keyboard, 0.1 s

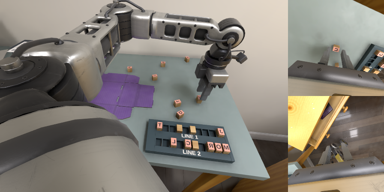R 403 272 -246, 0 100 0, -12 0 -99, 34. L 212 339 346, 0 100 0, -3 0 -100, 34. Base. Head 54 46. Camera 385, 0 72 70, 100 0 0

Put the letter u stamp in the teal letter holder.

L> f6 w1
